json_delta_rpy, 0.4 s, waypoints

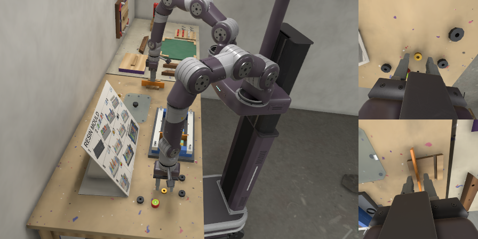R 342 -460 67, -1 0 -100, -25 -97 0, 28. L 401 317 33, 0 0 -100, -97 25 0, 44. Base. Camera 582 977 922, -23 -75 -62, -97 21 11

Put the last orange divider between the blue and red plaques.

{"right": {"position": {"x": 0.0, "y": 3.3, "z": -29.9}, "rotation": {"roll": 0.1, "pitch": -0.5, "yaw": 0.0}}, "left": {"position": {"x": 0.2, "y": 0.4, "z": -19.0}, "rotation": {"roll": 0.0, "pitch": -0.1, "yaw": -0.5}}, "base": {"forward": -0.2, "left": -0.1, "turn_left": 0.0}}
